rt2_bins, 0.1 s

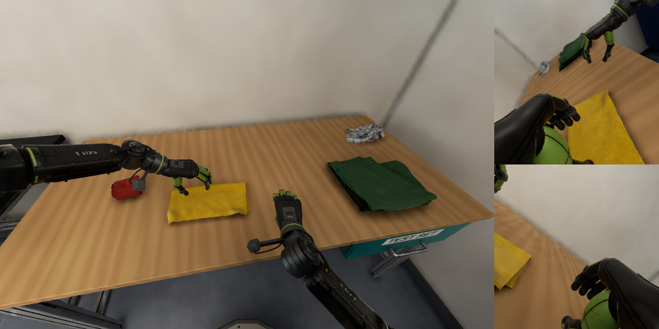R 462 -101 868, 56 -1 -83, 83 1 56, 39, tips 14 20 124, 21 74 125, 4 75 125, -13 75 122, -27 76 109. L 518 176 900, 4 -20 -98, -24 95 -20, 60, tips 15 -9 124, 21 -84 125, 4 -84 125, -13 -85 122, -28 -87 109. Base. Head 0 43. Camera 106 3 1403, 73 0 -68, 0 -100 0

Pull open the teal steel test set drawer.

0 128 128 128 128 128 128 150 128 128 128 128 128 128 128 128 128 128 128 128 128 128 128 128 128 128 128 128 128 96 128 128 128 128 128 128 128 128 128 128 128 128 128 128 128 133 120 116 128 128
